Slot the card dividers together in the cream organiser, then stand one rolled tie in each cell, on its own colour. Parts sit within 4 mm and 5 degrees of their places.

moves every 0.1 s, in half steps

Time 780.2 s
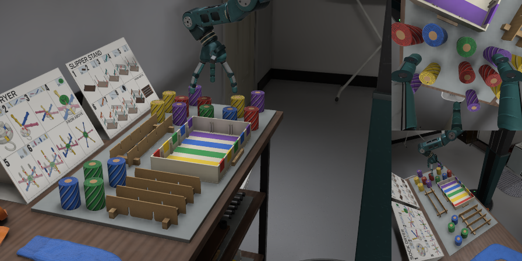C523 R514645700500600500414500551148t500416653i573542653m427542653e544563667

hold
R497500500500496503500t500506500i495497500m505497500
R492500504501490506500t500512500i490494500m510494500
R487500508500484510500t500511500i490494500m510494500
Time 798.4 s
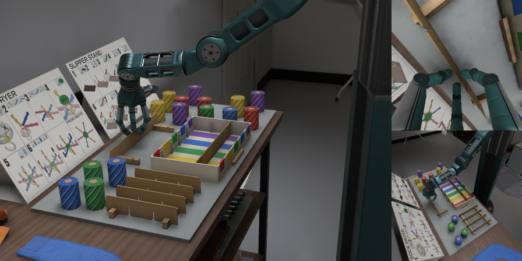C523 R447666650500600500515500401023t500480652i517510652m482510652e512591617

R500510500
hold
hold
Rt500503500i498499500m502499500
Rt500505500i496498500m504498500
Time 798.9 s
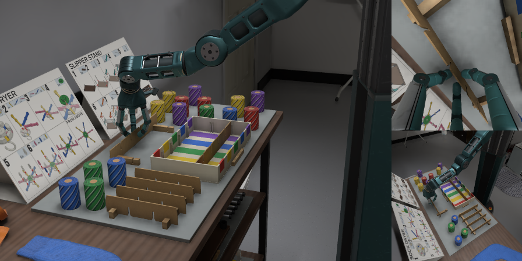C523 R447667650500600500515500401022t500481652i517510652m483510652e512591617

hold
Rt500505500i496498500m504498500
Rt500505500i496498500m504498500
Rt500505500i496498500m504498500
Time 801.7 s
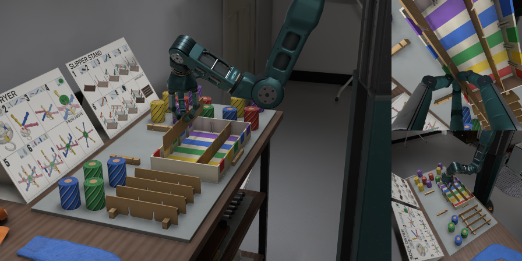C523 R490650633502600499515499401000t500494650i509505651m495503651e551620606

R537510487
R518506493
hold
hold
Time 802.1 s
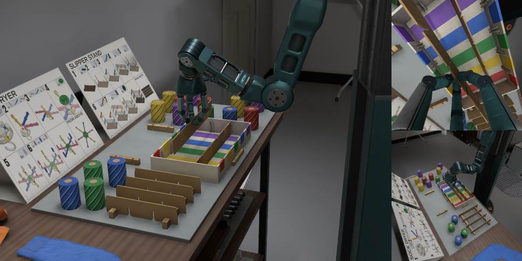C523 R495651631502600499515499401000t500494650i509505651m495503651e556621605

hold
R500504500497500500500
R500510500496502502500
R502516501
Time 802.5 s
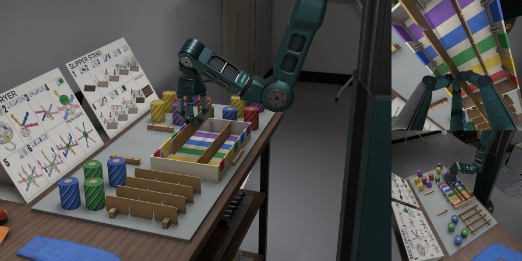C523 R495652631502600498515497401000t500494650i509505651m495503651e556621605

R500518500
R500520500
R500520500
R500522500
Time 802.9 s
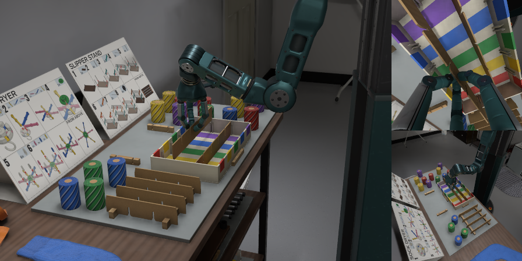C523 R495656631502600497514497401000t500494650i509505651m495503651e558621605

R500526500
R500528500
R500528500
R500528500
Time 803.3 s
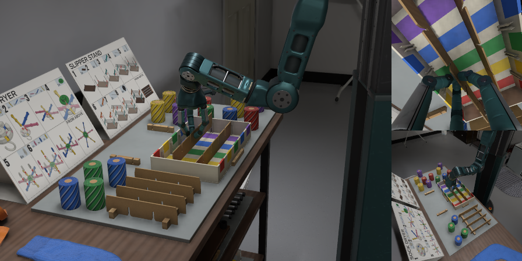C523 R495662631502600497514497401000t500494650i509505651m495503651e559622604

R500526500
R500522500
R500516500t500529478i463478463m535480463
Rt500521485i470483474m527484474
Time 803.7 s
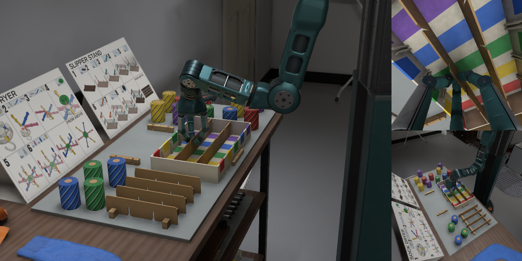C523 R495667631502600497514497401000t500494650i509505651m495503651e560622604

R500502500t500505496i488493492m509495492
Rt500492501i503501500m494503500
Rt500491502i505503501m492504501
Rt500490503m492504502
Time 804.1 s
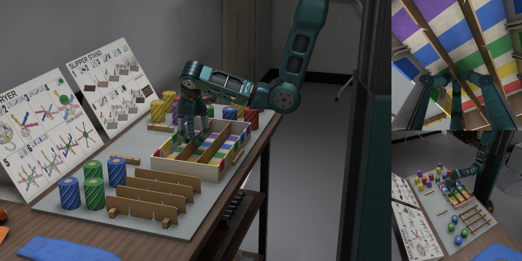C523 R495668631502600497514497401007t500488651i511507652m491505651e561622604

R500496500t500493502i505503501m492505502
R500476500t500494500i505503500m494504501
R500458500t500497500m496502500
R500468500i502501500
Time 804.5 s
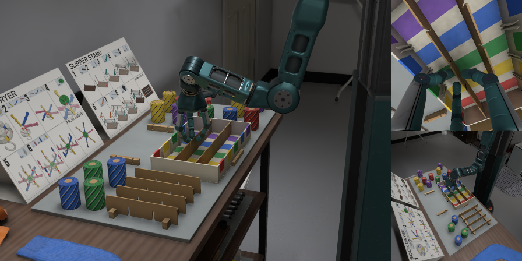C523 R495664631502600497514497401021t500481652i516509652m484510652e560622604

R500488500
hold
hold
R497486488500496500500
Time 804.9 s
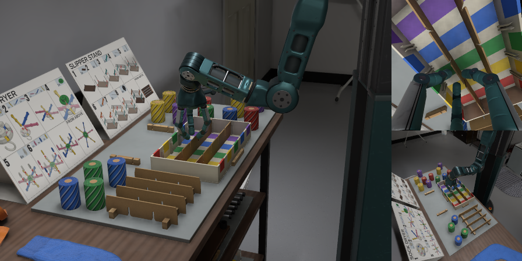C523 R495661631502600497515497401024t500480653i517510652m483510652e559622604

R493474472500492500500
R482472447500486500500
R475480422500480500500
R471486407502476501500
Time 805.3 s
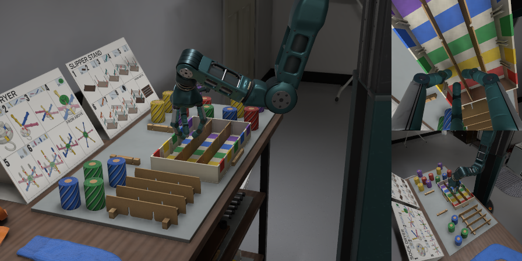C523 R491656618502600498527498404024t500480653i517510652m483510652e557621602

R469492403502474501500
R469496400499474502500
R469500400499474502500
R469500400499474502500
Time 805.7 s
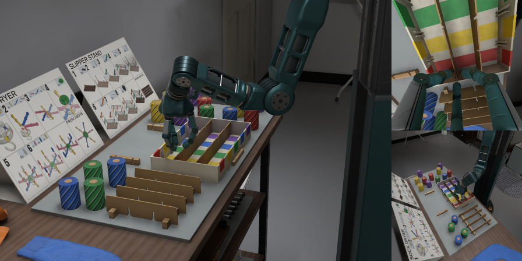C523 R484655596501600500545499411024t500480653i517510652m483510652e553620596

R469500400500474500500
R470498409500476500500
R473498418499478502500
R482498440499484502500
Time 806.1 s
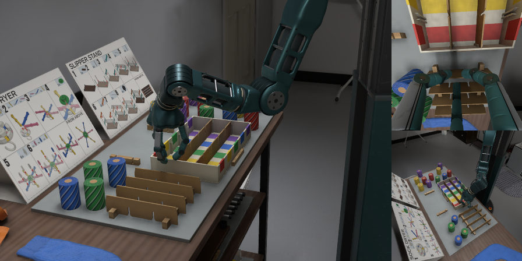C523 R478655577501600500560500420024t500480653i517510652m482510652e547617588

R488500462499490502500
R493500482
R499500494
hold
hold
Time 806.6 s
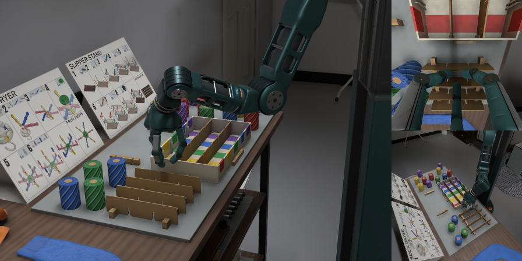C523 R477655573500600500562500422024t500480653i517510652m482510652e545616586

R503516502
R506532505500498500500
R505540504
R502540501
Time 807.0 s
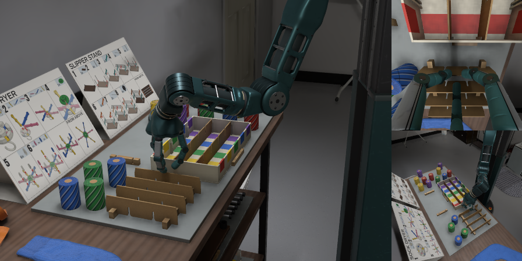C523 R478661574500600500563500422024t500480653i517510652m482510652e547617587

R500532500
R500522500
R500512500
hold
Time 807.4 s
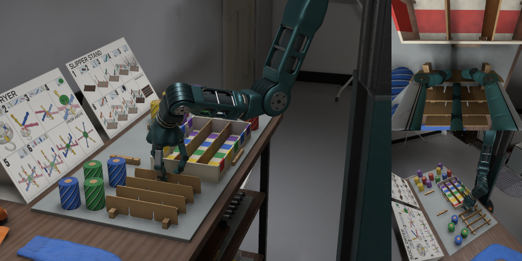C523 R478666574500600500563500422024t500480653i517510652m482510652e548618588

hold
Rt500503500i498499500m502499500
Rt500505500i496498500m504498500
Rt500506500i496498500
Rt500505500i496497500m504498500
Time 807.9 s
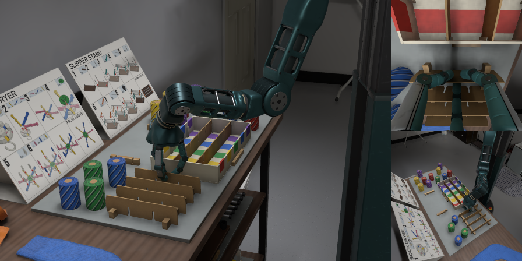C523 R478666574500600500563500422016t500485653i515508653m485509652e548618588

Rt500505500i496497500m504498500
Rt500505500i496497500m504498500
Rt500506500i495497500m504498500
Rt500506500i495497500m504498500
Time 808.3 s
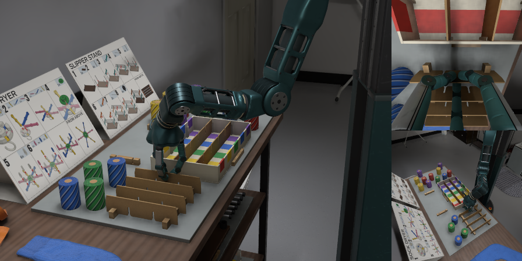C523 R478666574500600500563500422006t500490653i510506653m489506653e548618588

Rt500501500i495497500m500500499
Rt500502499m502499499
Rt500515491i483490488m518490489
Rt500527482i470483473m532481475
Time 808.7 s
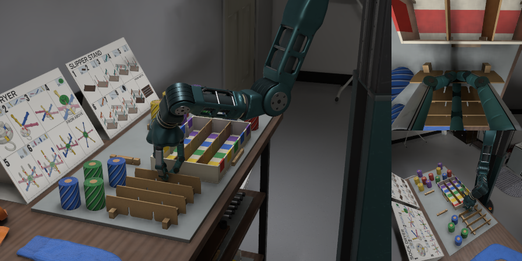C523 R478666574500600500563500422003t500492653i507504654m489507653e548618588

R500496500t500534473i462478458m540477460
R500480500i463479460m538478461
R500460500m538478462
R500436503t500532475i464479461
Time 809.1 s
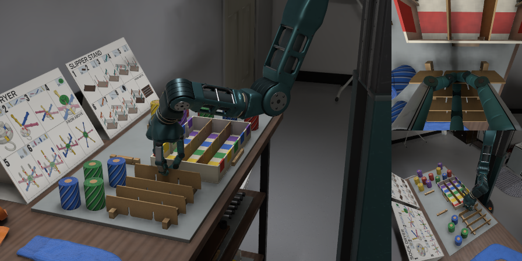C523 R478661574500600500563500422000t500494652i505503652m491505651e548617587

R502418507
R511422523
R518438543
R529464568
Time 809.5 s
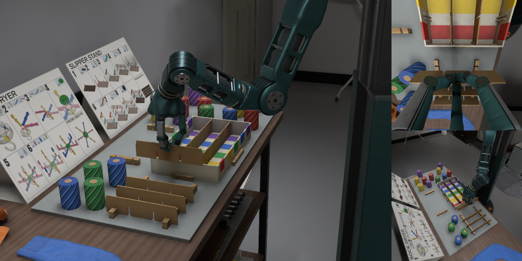C523 R480646579500600500563500422000t500494652i505503652m491505651e546617588

R539486586498500499500
R543502594
R542506595500500497500
R541508592
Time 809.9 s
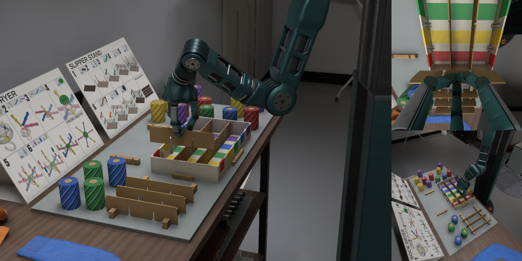C523 R489644599501600498563498422000t500494652i505503652m491505651e555621597

R541510592498500499500
R541510592
R542508595
R541508592
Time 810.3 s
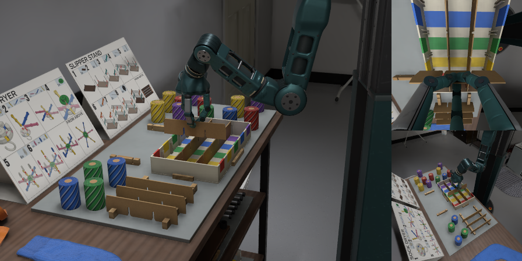C523 R498646619501600497563497422000t500494652i505503652m491505651e564623602

R541508592500502500500
R541510592500502497500
R540508591
R539508586
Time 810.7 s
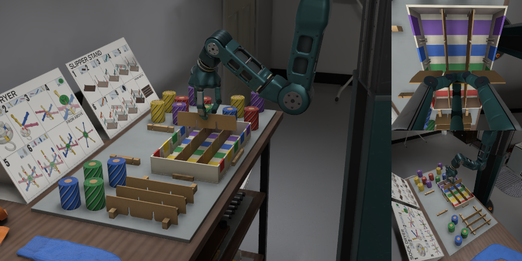C523 R507648639502600496562496422000t500494652i505503652m491505651e569623605

R534508575500500500500
R526506556
R516502536
R507500518
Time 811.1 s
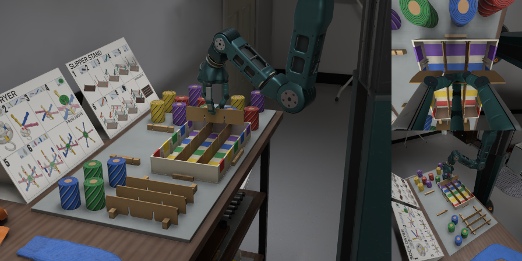C523 R513650652502600496562495422000t500494652i505503652m491505651e569623607

hold
hold
hold
R498504499504500498500
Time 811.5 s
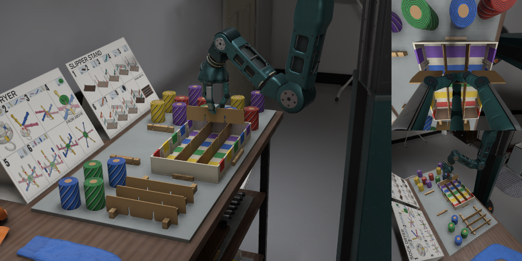C523 R513649653502600496562495422000t500494652i505503652m491505651e569623607

R498508499507500498500
R498510499
R500512500
R500512500
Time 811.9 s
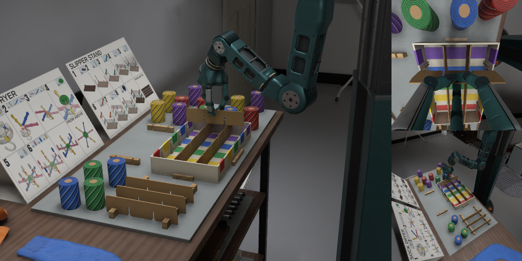C523 R513652653503600499562497422000t500494652i505503652m491505651e570623606

R500510500
R497508500
R497508500
R500508500502500504500
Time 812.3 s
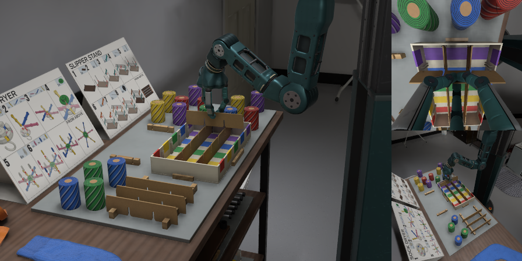C523 R513654653503600499562497422000t500494652i505503652m491505651e571623605

R504508498502500507500
hold
R503500500500500503500
hold
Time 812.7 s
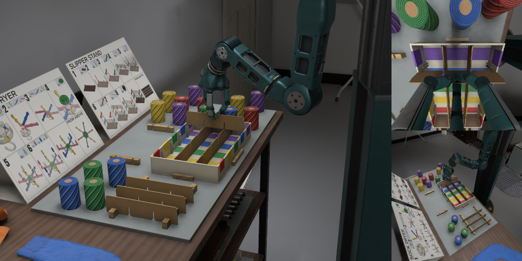C523 R513655653500600500562500422000t500494652i505503652m491505651e573624604

hold
R500502500
R500506500
R500510500
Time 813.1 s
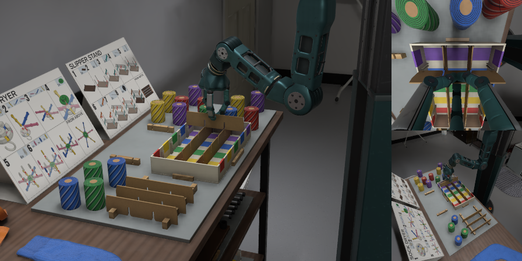C523 R513655653500600500562500422000t500494652i505503652m491505651e574624604

R500512500
R500512500
R500512500
R500512500
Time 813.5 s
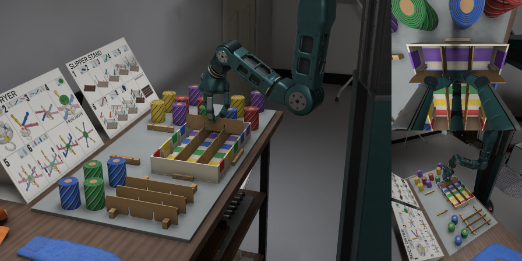C523 R513658653500600500562500422000t500494652i505503652m491505651e575624603

R500512500
R500512500
R500512500
R500510500
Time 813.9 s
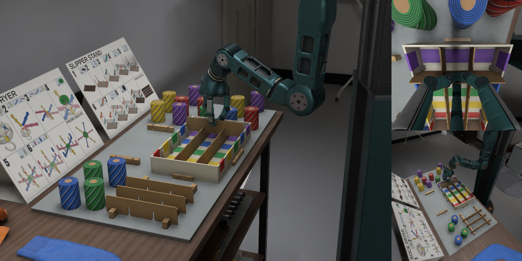C523 R513660653500600500562500422000t500494652i505503652m491505651e575624603

R500510500
R500512500
R500514500
R498514499
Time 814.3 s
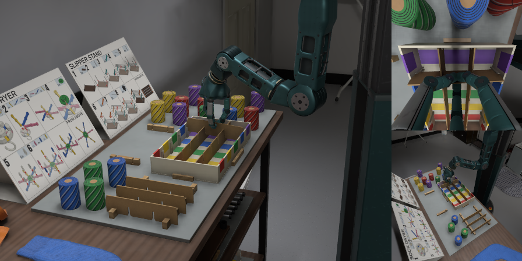C523 R513662653500600500562501422000t500494651i505503652m491505651e576624602

R497514500
R499514502
R500512500
R501512498
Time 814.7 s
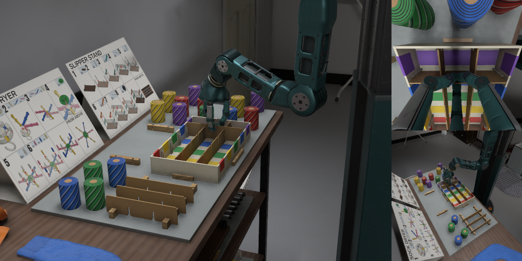C523 R513665653500600500562500422000t500494652i505503652m491505651e576624602

R500514500
R500514500
R500514500
R501518498
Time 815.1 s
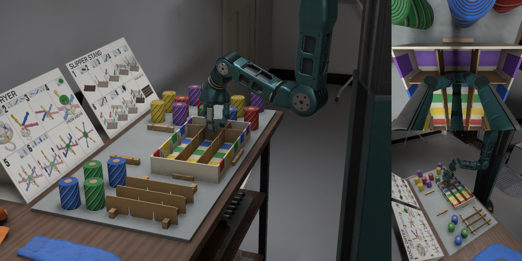C523 R513666653499600501562501422000t500494651i505503651m491505651e577624601

R501522498
R499502502500500500500
R499500502500500497500
hold
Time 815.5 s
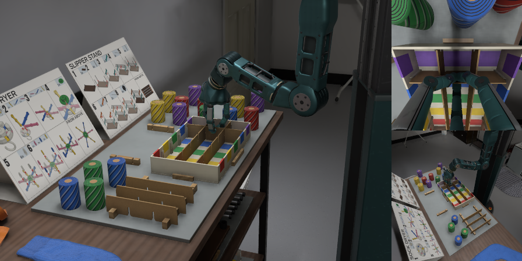C523 R513666653499600501562501422000t500494651i505503651m491505651e577624601

hold
hold
hold
R500502500t500529478i467481466m535480467
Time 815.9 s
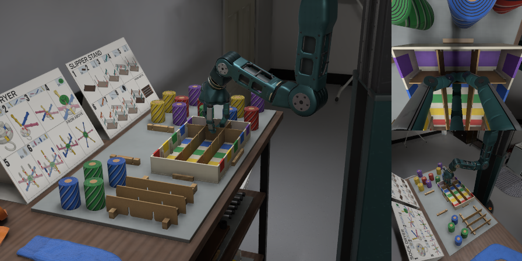C523 R513666653500600501562501422000t500494651i505503651m491505651e577624602

R501502498t500514491i483490487m518490488
Rt500499500i499500500m501500500
Rt500499500i501500500m499500500
Rt500499500i501501500m499500500
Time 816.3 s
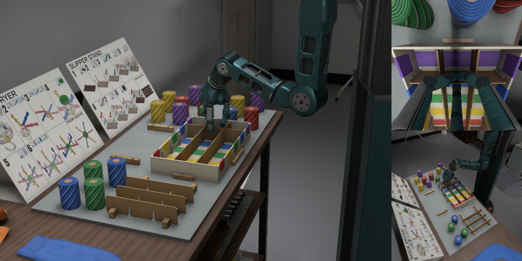C523 R513666653500600501562501422002t500492652i507504652m489506652e577624601

R500504500498500499500t500499499i501501499m499500499
Rt500497499i503502499m498501499
Rt500494500i505503500m496502500
Rt500494501i505503501m495503501
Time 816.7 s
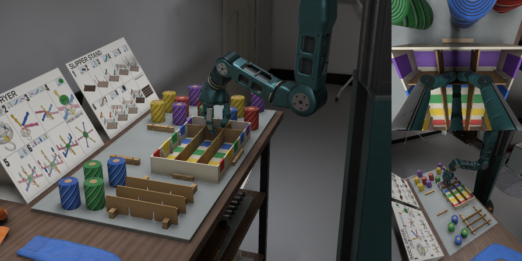C523 R513667653500600500562500422008t500489651i509505651m487507651e576624602

Rm497502501
Rt500497500i504502501
R500482500t500493500i508504501m498501500
R500460500t500493500i509505501
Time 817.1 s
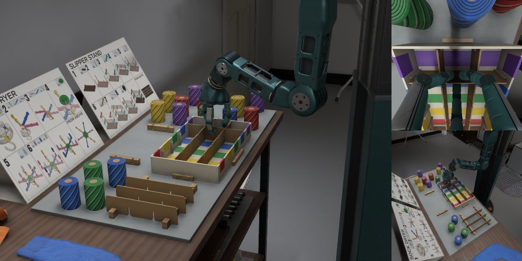C523 R513666653500600500562500422015t500485652i512507652m484509652e576624602

R500462500t500496501i505503501
Ri501500500
Rt500501500
R500500500t500501500
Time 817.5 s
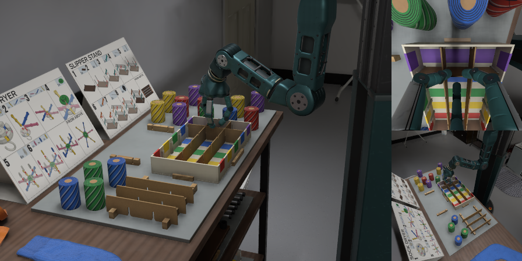C523 R513661653500600500562500422024t500480652i518510653m483510652e575624603

hold
R495492489
R489482475
R477480451
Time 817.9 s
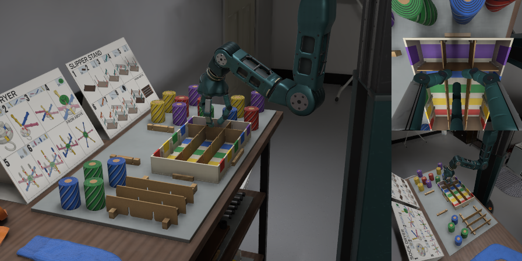C523 R511658649500600500562500422024t500480653i518510652m483510652e575624603

R466484425
R460488409
R458494402
R456498401
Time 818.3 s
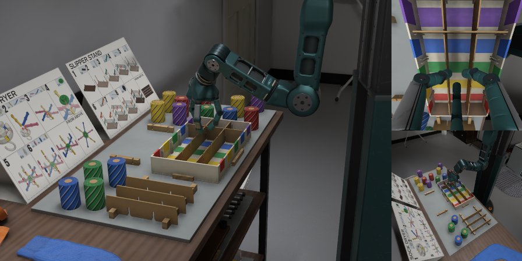C523 R504656632500600501562501422024t500480653i518510652m483510652e574624602

R456500401
R455498403
R454498400
R456498401
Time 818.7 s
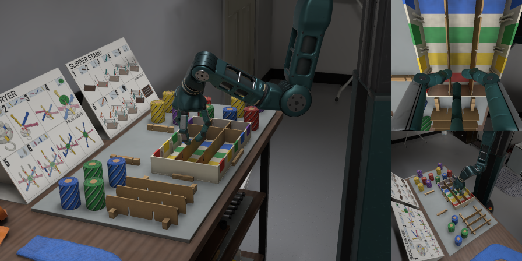C523 R494656610500600501562501422024t500480653i518510652m483510652e566623600

R456500401
R456500401
R456498401
R455498403
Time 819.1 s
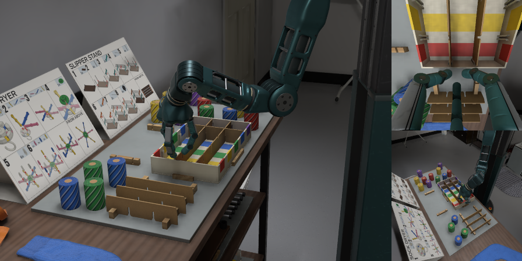C523 R483655585500600501562501422024t500480653i518510652m483510652e554620593

R457498404
R459498408
R462498413
R471500432
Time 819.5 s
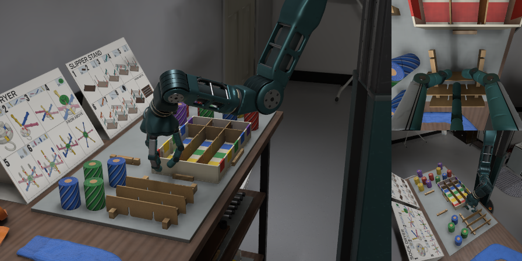C523 R474655566500600501562500422024t500480653i518510652m483510652e542614583

R480500453
R488498476
hold
R500500500
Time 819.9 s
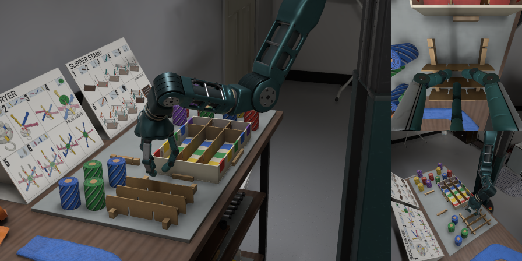C523 R472655561500600500562500422024t500480653i518510652m483510652e539611579

hold
hold
R502510501
R506526502499498502500
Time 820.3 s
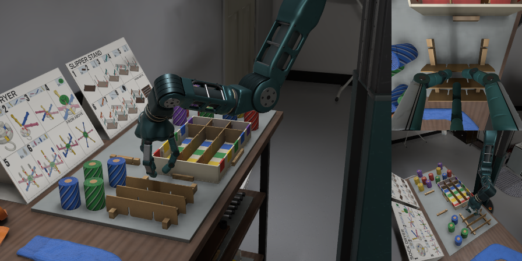C523 R472656561500600500562500422024t500480653i518510652m483510652e539612579

R506538502
R504542501
R500536500
R500526500
